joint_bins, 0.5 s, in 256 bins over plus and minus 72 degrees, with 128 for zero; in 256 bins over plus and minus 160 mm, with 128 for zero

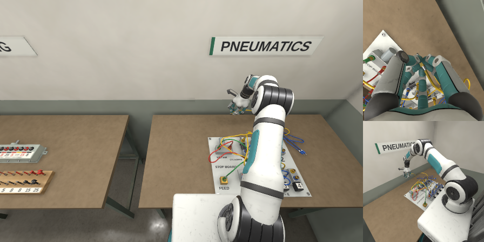R joints 18 60 61 9 59 70, 732 -177 177, 4 13 -99, -3 -99 -13, 11, tips 0 -17 145, 9 -5 146, 8 7 145, -9 8 145, -12 -5 146. Torso joints 842. Base. Camera 21 186 933, 64 0 -77, 0 -100 0

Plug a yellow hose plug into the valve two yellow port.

146 114 138 141 130 61 65 128 128 128 128 128 128 128 128 128 128 128 128 128 128 128 128 128 128 128
